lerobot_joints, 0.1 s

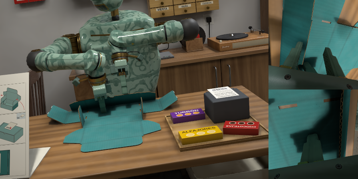R joints 104 22 -91 87 -119 114 111, 530 -85 855, -17 0 -99, -98 -11 17, 0. L joints 113 15 -92 110 -140 110 150, 505 10 911, 37 1 -93, 93 2 37, 45. Torso joints 194. Base. Camera 1850 64 1300, -96 -1 -28, 3 99 -13
{"right_j1.pos": 104.4, "right_j2.pos": 22.2, "right_j3.pos": -90.7, "right_j4.pos": 86.6, "right_j5.pos": -119.5, "right_j6.pos": 113.8, "right_j7.pos": 110.7, "right_grip.pos": 0, "left_j1.pos": 113.2, "left_j2.pos": 15.3, "left_j3.pos": -91.8, "left_j4.pos": 109.6, "left_j5.pos": -139.7, "left_j6.pos": 109.7, "left_j7.pos": 150.3, "left_grip.pos": 41, "t1.pos": 194.2, "forward.pos": 0.0, "left.pos": 0.0, "turn_left.pos": 0.0}

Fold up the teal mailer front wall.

{"right_j1.pos": 103.4, "right_j2.pos": 22.1, "right_j3.pos": -91.0, "right_j4.pos": 86.1, "right_j5.pos": -119.4, "right_j6.pos": 113.3, "right_j7.pos": 110.4, "right_grip.pos": 0, "left_j1.pos": 118.3, "left_j2.pos": 20.2, "left_j3.pos": -89.6, "left_j4.pos": 116.1, "left_j5.pos": -135.4, "left_j6.pos": 112.6, "left_j7.pos": 150.0, "left_grip.pos": 40, "t1.pos": 193.7, "forward.pos": 0.0, "left.pos": 0.1, "turn_left.pos": 0.0}
